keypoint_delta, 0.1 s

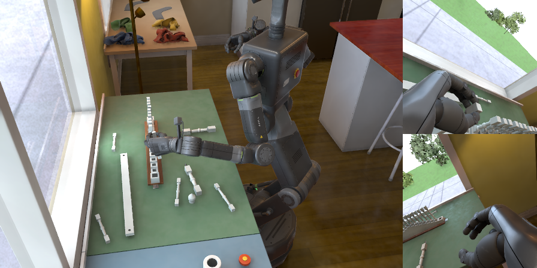R 169 816 1890, -32 50 -81, -93 0 37, 24, tips 15 27 124, 24 66 125, 6 66 125, -10 40 66, -22 39 59. L -193 875 1177, -28 30 91, 93 -15 33, 10, tips 15 -33 124, 24 -57 126, 6 -59 125, -10 -43 56, -22 -42 51. Base. Camera 1893, 0 59 80, 100 0 0

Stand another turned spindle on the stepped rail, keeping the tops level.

R500500500504500498496500502t501499500i500500500m500500500r500500500l500500499 L475516541508470506525464517t504479493i498512495m499509496r500500500l501500500
